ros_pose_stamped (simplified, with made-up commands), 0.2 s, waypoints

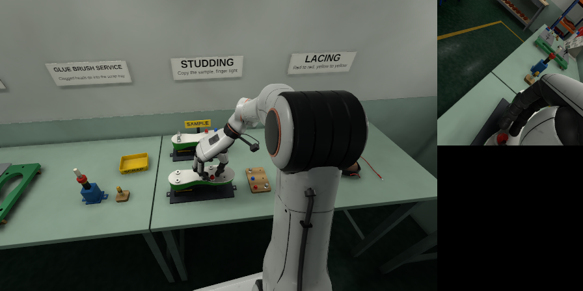R 537 47 143, 2 0 -100, -1 100 0, 22, tips 21 45 176, 33 88 178, 9 88 178, -14 57 94, -30 55 85. Base. Camera 24 137 761, 73 -17 -67, -22 -97 0
pose: {position: {x: 0.5368, y: 0.0471, z: 0.1432}, orientation: {x: -0.006, y: 1.000, z: -0.001, w: 0.010}}
gripper: {position: 0.0221}
thumb: {thumb_x: 0.0209, thumb_y: 0.0447, thumb_z: 0.1764}
index: {index_x: 0.0333, index_y: 0.0879, index_z: 0.1779}
middle: {middle_x: 0.0094, middle_y: 0.0883, middle_z: 0.1781}
ring: {ring_x: -0.0140, ring_y: 0.0569, ring_z: 0.0938}
little: {little_x: -0.0301, little_y: 0.0553, little_z: 0.0845}
base: {forward: 0.0000, left: 0.0000, turn_left: 0.000}

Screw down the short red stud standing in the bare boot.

pose: {position: {x: 0.5377, y: 0.0461, z: 0.1410}, orientation: {x: -0.106, y: 0.994, z: -0.002, w: 0.000}}
gripper: {position: 0.0170}
thumb: {thumb_x: 0.0209, thumb_y: 0.0487, thumb_z: 0.1764}
index: {index_x: 0.0333, index_y: 0.0839, index_z: 0.1779}
middle: {middle_x: 0.0094, middle_y: 0.0834, middle_z: 0.1781}
ring: {ring_x: -0.0141, ring_y: 0.0569, ring_z: 0.0940}
little: {little_x: -0.0304, little_y: 0.0550, little_z: 0.0844}
base: {forward: -0.0002, left: -0.0001, turn_left: 0.000}
